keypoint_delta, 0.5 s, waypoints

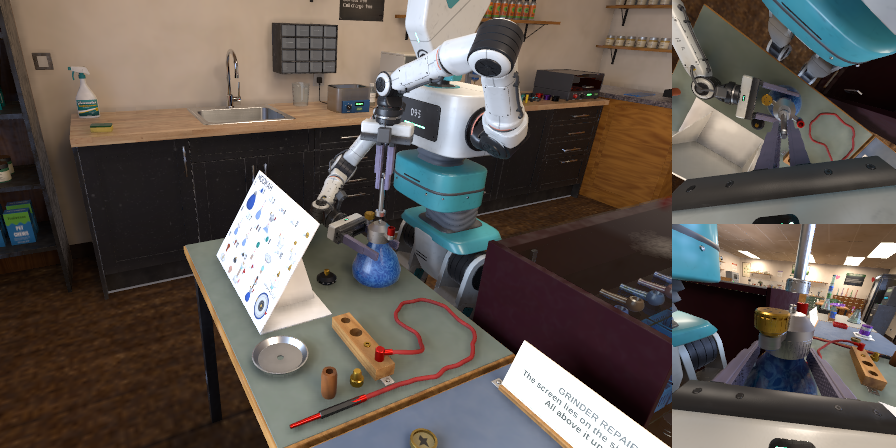R 158 587 1116, 73 14 -67, -67 0 -74, 86. L 140 396 1130, 0 100 0, 95 0 -31, 13. Base. Camera 687, 1 42 91, 100 -3 0

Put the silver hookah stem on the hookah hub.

R500503501496500496503500504 L500503500489500506512500495 B500500500
